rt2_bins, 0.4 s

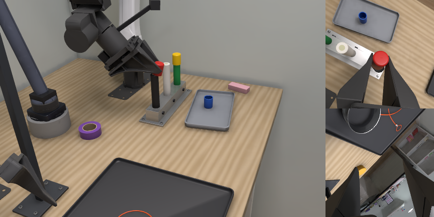R 303 -313 126, 68 20 -71, 27 82 50, 75. L 229 160 143, 58 22 -79, 37 -93 1, 23. Camera 601 -482 458, -43 75 -50, 88 47 -4

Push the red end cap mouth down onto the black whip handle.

0 128 128 128 128 128 128 0 123 124 127 133 117 129 211
